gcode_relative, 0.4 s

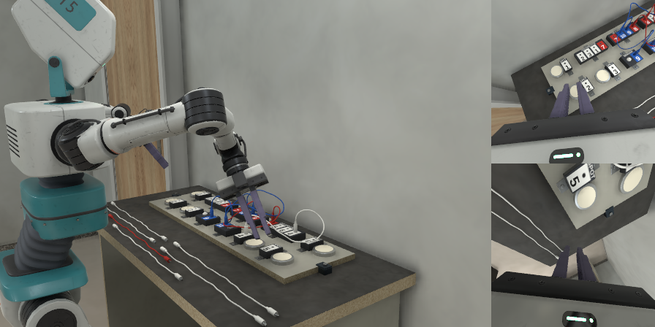R 422 -415 134, 0 -58 -81, 77 -52 37, 19. L 501 338 179, 53 -23 -82, -40 -92 0, 19. Base. Camera -234 -1322 554, 55 81 -21, 82 -56 -3

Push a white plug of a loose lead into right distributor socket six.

T1 G91 G1 X-33.6 Y-61.1 Z-10.0 A-6.2 B11.4 C10.2 S18.6
